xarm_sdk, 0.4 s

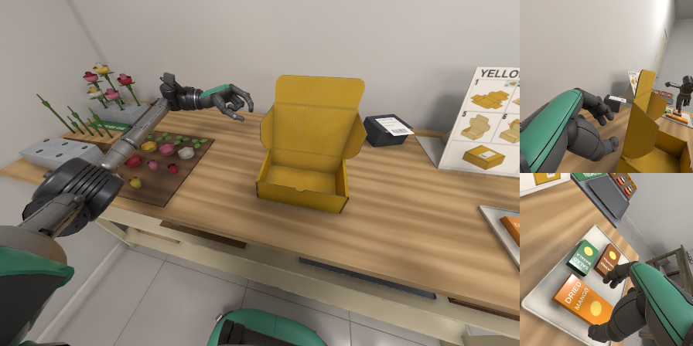R 449 -533 919, -14 1 -99, 0 -100 -1, 71, tips 15 4 125, 24 90 126, 6 89 125, -10 40 66, -21 39 59. L 610 192 1027, -25 -83 -49, -76 48 -43, 26, tips 15 -27 124, 24 -67 126, 6 -67 125, -10 -40 66, -22 -39 60. Base. Camera 147 21 1275, 66 19 -72, 24 -97 -4
right.set_servo_cartesian([448.5, -532.8, 919.5, -179.3, 8.0, -0.1])
right.set_gripper_position(629)
right.move_thumb(14.7, 3.5, 124.7)
right.move_index(23.7, 89.7, 125.5)
right.move_middle(6.0, 89.5, 125.1)
right.move_ring(-9.6, 39.7, 66.5)
right.move_little(-21.1, 39.5, 59.4)
left.set_servo_cartesian([609.6, 191.9, 1026.8, -139.0, -49.0, -155.7])
left.set_gripper_position(227)
left.move_thumb(15.0, -26.5, 124.4)
left.move_index(24.1, -67.3, 125.5)
left.move_middle(6.1, -67.0, 125.0)
left.move_ring(-9.8, -40.2, 65.9)
left.move_little(-21.6, -38.8, 59.9)
base.move(0.0, 0.0, 0.0)

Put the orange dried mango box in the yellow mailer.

right.set_servo_cartesian([447.6, -537.4, 900.5, -180.2, 8.4, -1.4])
right.set_gripper_position(632)
right.move_thumb(14.5, 3.4, 124.7)
right.move_index(23.9, 89.2, 125.5)
right.move_middle(6.0, 88.8, 125.1)
right.move_ring(-9.7, 39.8, 66.2)
right.move_little(-20.9, 39.5, 59.4)
left.set_servo_cartesian([609.4, 191.7, 1026.5, -139.0, -49.0, -155.7])
left.set_gripper_position(233)
left.move_thumb(14.9, -26.6, 123.9)
left.move_index(23.8, -67.9, 125.4)
left.move_middle(6.0, -67.2, 125.0)
left.move_little(-21.5, -38.8, 60.0)
